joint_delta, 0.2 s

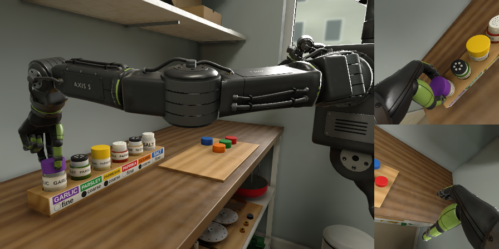R joints 87 78 -60 113 -101 85 -147, 453 -368 255, 0 -1 -100, 100 0 0, 96, tips 15 -12 123, 21 106 124, 4 106 125, -13 107 122, -28 104 102. L joints 74 71 -64 53 89 -66 -20, 510 619 112, -11 0 -99, -99 -3 11, 43, tips 15 -16 124, 24 -74 125, 6 -74 125, -10 -43 56, -22 -42 51. Torso joints 421. Base. Camera -132 811 333, 69 -69 -21, -70 -71 2

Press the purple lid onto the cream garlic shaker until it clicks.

L448550515569542582509485t504457485i497522494m500522492r500500500l501500500 B500500500
